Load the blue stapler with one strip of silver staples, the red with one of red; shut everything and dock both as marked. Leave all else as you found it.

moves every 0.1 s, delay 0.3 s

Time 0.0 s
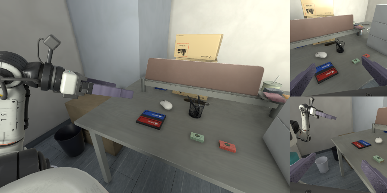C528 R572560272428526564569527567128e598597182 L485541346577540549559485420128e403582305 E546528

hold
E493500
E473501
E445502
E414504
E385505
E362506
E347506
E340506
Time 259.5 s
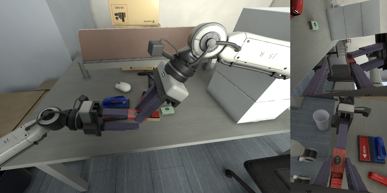C541 R498572314445584496493500600034e607529297 L500580314599514507514401501055e385576253 E495541

L483497498
L470496498
L461495499501500501500
L460496508503499507500
R501501501500501500500 L466498518506497515500
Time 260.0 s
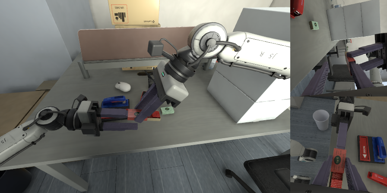C541 R498572314445584496492500600034e607529297 L499580314599514507514401501055e383575251 E495541

R502503503500505499500 L480502529509496523500
R504507505499510499500 L492506537511496528500
R507512508498518498500 L497507541512496530500
R510517512497525497500 L498507542513495531500
R511519514497529497500e504493496 L498506542513495531500
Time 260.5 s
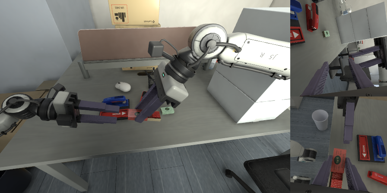C541 R499573314445584497496500600034e607529297 L480579321593534513535406493055e377564249 E495541

R511521516497532497500e500493499 L498506542512496531500
R512522516497533497500e496495502 L498506542512497531500
R512521515497533497500 L498506541512497531500
R512521515498533497500 L498506539511497530500
R512522515498533497500 L498506535510497527500
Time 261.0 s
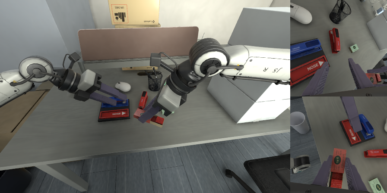C541 R504582321453587517541504591034e609526295 L479582343560574531580444480055e386553272 E495541

R512522516499533497500 L498505526507498521500
R512521516499533497500 L499504517505499514500
R512522515499532497500e476502512 L500502508
R511522513500529498500
R507522509500520498500 L500500500500500500500
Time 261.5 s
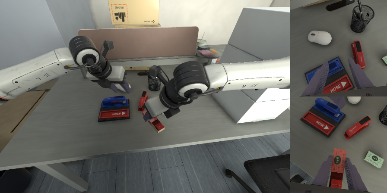C541 R510594329475590537586504550034e601526300 L478585363516586548597494478055e405542289 E495541

R504523504500511499500
R501519502
R500513501500501500500
R500507500
hold
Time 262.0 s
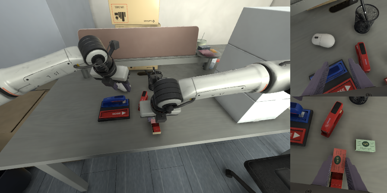C541 R515606335496591542600500509034e591530305 L478585365511586550598500479055e408541291 E495541

hold
R500500499500500500522
hold
hold
hold
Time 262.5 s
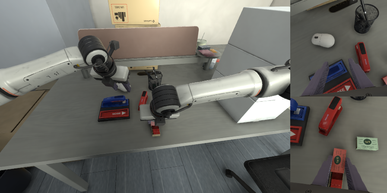C541 R515609336497591542600500508034e591532305 L478585365511586550598500479055e408541291 E495541

hold
hold
hold
hold
R500493497
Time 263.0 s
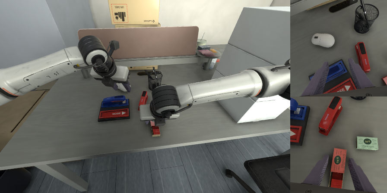C541 R515609335497591542600500508056e591532305 L478585365511586550598500479055e408541291 E495541

R500485493500497500500
R500479490498488502500
R500479488495479505500 L501500500
R499484491495473507500 L507502501
R499492494497470508500e536503480 L514503502
R498495495499469509500e534506479 L526506503
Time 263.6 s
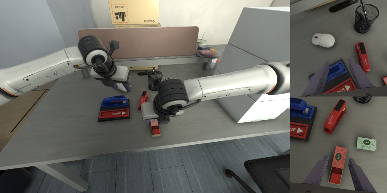C541 R515603332490591540598503520056e594529304 L478585365511586550598500479055e408541291 E495541

R498495494501469511500e531509478 L537508504
R499495495503470512500e528513478 L542509506
R499494495505470513500 L541507506
R498495495507471514500 L530506504
R498495495509472515500 L518503502
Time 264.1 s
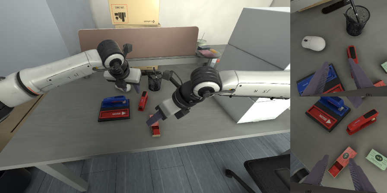C541 R514598328457587522571518568056e613532293 L491588367511586550598500479055e417542295 E495541

R498495495511474516500 L508502501
R498495495513475517500
R498496495514477517500
R498495495513480517500
R499496496510486513500 L500500500
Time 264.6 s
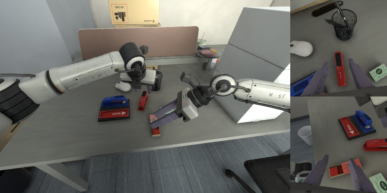C541 R513595326428569504522517596056e624541282 L503590368511586550598500479055e430542299 E495541

R499498498507491508500
R499499499504496504500
hold
R500500499
hold
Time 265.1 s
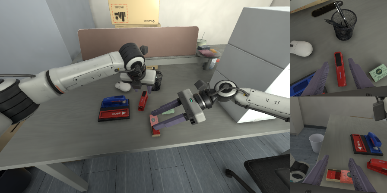C541 R513593324414551494493501600056e626551278 L502590368511586550598500479055e430542299 E495541

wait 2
L500505503
L501511507
L502520513
L503525516
L502522514
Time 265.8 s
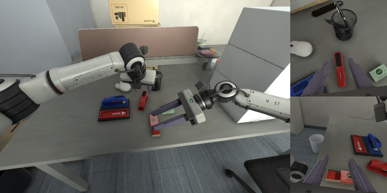C541 R513593324414550494493500600056e626552278 L503590368511586550598500479055e430543299 E495541

L501515509
L501506504
L500502501
hold
hold
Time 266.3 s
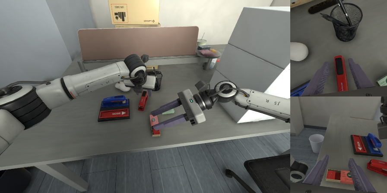C541 R513593324414550494493500600056e626552278 L503601375511586550598500479055e434547299 E495541

L500500500500500500468
hold
hold
hold
hold
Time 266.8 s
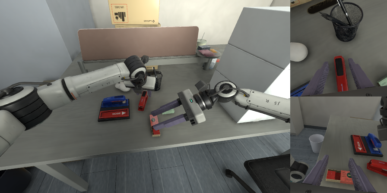C541 R513593324414550494493500600056e626552278 L503602376511586550598500479055e434548299 E495541

hold
hold
L500500500500500500497
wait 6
L501491500
L500482498500501500500
L498474487500510500500
L494473473500520500500
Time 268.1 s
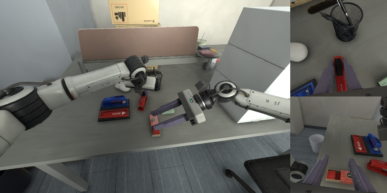C541 R513593324414550494493500600056e626552278 L503602376511586550598500479026e434548299 E495541

L490483463500528500500
L490495456500532500500
L489503453500534500500
L488503451500534500500
L487503450499534500500
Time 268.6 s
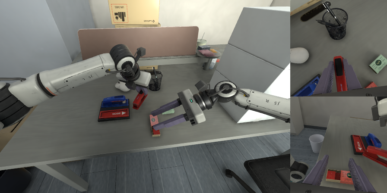C541 R513593324414550494493500600056e626552278 L501591366523586546589500454026e421544297 E495541

L487503449499535500500
L485503450499535501500
L485505452499532501500
L488513462499525500500
L492520475499516500500
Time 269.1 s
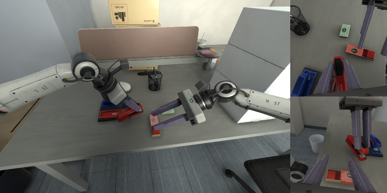C541 R513593324414550494493500600056e626552278 L495592342544585527550501414026e400548285 E495541

L496521488499508500500
L499516496e498503497
L500509499
hold
hold
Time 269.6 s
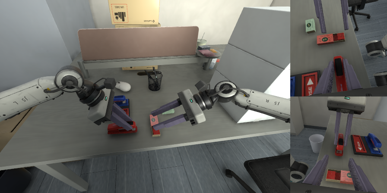C541 R513593324414550494493500600056e626552278 L489599323551586505508501400026e393553278 E495541

R494504500
R486509499
R475516498
R467522498
R464524497
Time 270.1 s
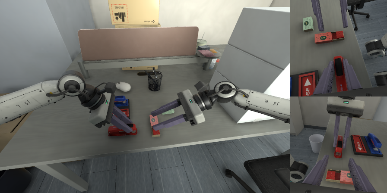C541 R512594324414550494493500600056e626552278 L489602322551586504507501400026e392553278 E495541

R466522497
R474517498500500500500
R483510499
R492505500
hold
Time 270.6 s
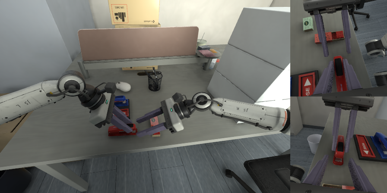C541 R495605322414550493493500600056e616559287 L489602322551586504507500400026e393553278 E495541

hold
hold
R500499500500500500466
hold
R500500500
hold
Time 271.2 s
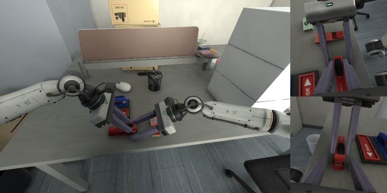C541 R490608322414550493493500600056e612561289 L489602322551586504507500400026e393553278 E495541

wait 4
L500498501
L499496501500500499500
L499493500500500497500
L498491500500500497500
L497488500500500497500
